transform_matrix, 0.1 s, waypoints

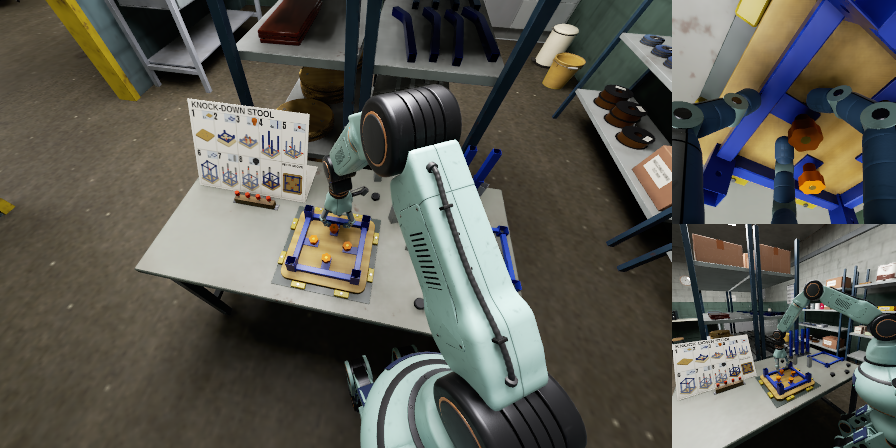R 520 83 58, -1 0 -100, -94 34 1, 45, tips 0 -29 146, 26 14 146, -29 17 147. Base. Camera 42 196 783, 54 -12 -84, -21 -98 0
matrix: -0.338 -0.941 -0.013 0.520 -0.941 0.338 0.004 0.083 0.001 0.013 -1.000 0.058; gripper: 0.045; thumb: 0.000 -0.029 0.146; index: 0.026 0.014 0.146; middle: -0.029 0.017 0.147
base: 0.000 0.000 0.000

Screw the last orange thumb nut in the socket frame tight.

matrix: -0.345 -0.938 -0.009 0.515 -0.938 0.345 0.003 0.061 0.000 0.010 -1.000 0.058; gripper: 0.043; thumb: 0.000 -0.030 0.146; index: 0.026 0.015 0.146; middle: -0.025 0.014 0.146
